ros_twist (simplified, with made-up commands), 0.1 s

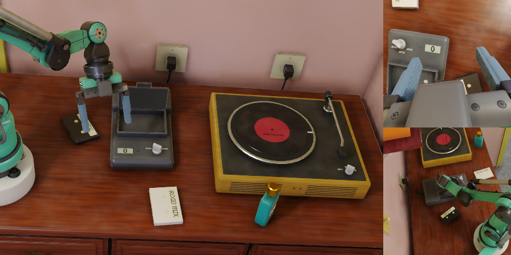R 213 -62 861, -11 -46 -88, -97 26 -2, 76. Camera -224 -772 1658, 50 53 -69, 79 -60 11

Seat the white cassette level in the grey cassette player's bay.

twist: {linear: {x: 0.071, y: -0.210, z: -0.036}, angular: {x: 0.06, y: 0.01, z: -0.37}}
gripper: {position: 0.076}
